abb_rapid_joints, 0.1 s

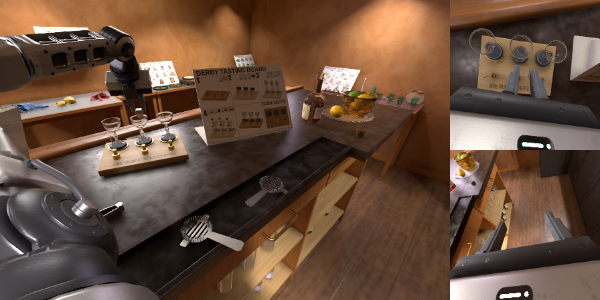R joints 112 64 -91 119 63 -64 -125, 530 -232 247, 84 12 -53, 14 -99 0, 76. L joints 33 113 -34 80 -92 73 44, 312 718 182, 22 44 -87, 90 -45 0, 20. Torso joints 484. Base. Head 48 30. Camera 100 67 382, 58 64 -50, 74 -67 0
T_ROB_R: MoveAbsJ [112.4,64.3,-91.2,119.5,62.6,-64.1,-124.5], vmax, fine, tool0;
T_ROB_R: g_MoveTo 76.4;
T_ROB_L: MoveAbsJ [32.8,112.7,-33.7,79.9,-91.7,72.5,44.0], vmax, fine, tool0;
T_ROB_L: g_MoveTo 20.4;
Set_torso [484.1];
Set_base [0.0,0.0,0.0];
Set_head [47.9,29.9];

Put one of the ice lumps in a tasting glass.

T_ROB_R: MoveAbsJ [112.5,64.2,-91.2,119.5,62.6,-64.1,-124.5], vmax, fine, tool0;
T_ROB_L: MoveAbsJ [33.1,112.8,-36.7,72.2,-91.3,71.6,42.9], vmax, fine, tool0;
T_ROB_L: g_MoveTo 17.1;
Set_base [-0.2,0.0,0.0];
Set_head [47.8,30.0];
